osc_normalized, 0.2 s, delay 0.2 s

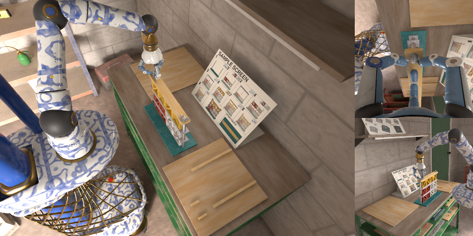R 485 163 252, 0 -1 -100, 84 -55 1, 26, tips 0 -21 133, 18 11 132, -18 11 133. Base. Camera 202 -577 992, 28 51 -81, 88 -48 0

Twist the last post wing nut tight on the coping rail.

[0.023, 0.013, 0.036, -0.012, 0.007, 0.698, 0.65, 0.000, 0.000, 0.000, 0.012, -0.005, 0.009, 0.000, 0.000, 0.000, 0.000, 0.000, 0.000]
